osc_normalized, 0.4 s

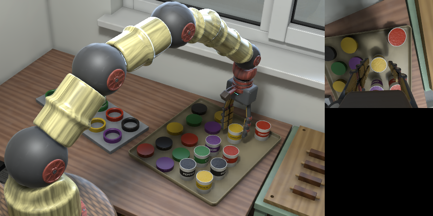R 784 18 63, -1 0 -100, 0 -100 0, 63. Base. Camera -318 -705 1117, 57 56 -60, 71 -70 2

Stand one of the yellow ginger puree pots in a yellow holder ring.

[0.001, 0.000, -0.018, 0.000, 0.000, 0.000, 0.05, 0.000, 0.000, 0.000]
